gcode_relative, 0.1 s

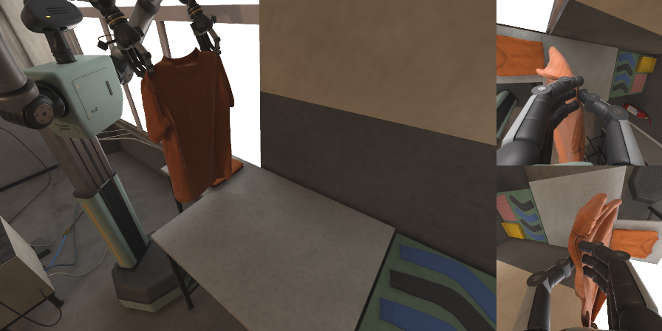R 411 -44 724, 42 -6 -91, -80 45 -40, 3, tips 0 -11 144, 23 8 146, 0 10 146, -23 9 146. L 565 249 727, 43 -5 -90, 80 -45 41, 0, tips 0 6 143, 23 -3 144, 0 -11 147, -23 -5 145. Base. Camera 901 -808 924, -16 79 -59, 98 17 -4

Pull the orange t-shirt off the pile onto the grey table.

T1 G91 G1 X0.0 Y0.0 Z0.0 A0.0 B0.0 C0.0 S0.3
T2 G91 G1 X0.0 Y0.0 Z0.0 A0.0 B0.0 C0.0 S0.0
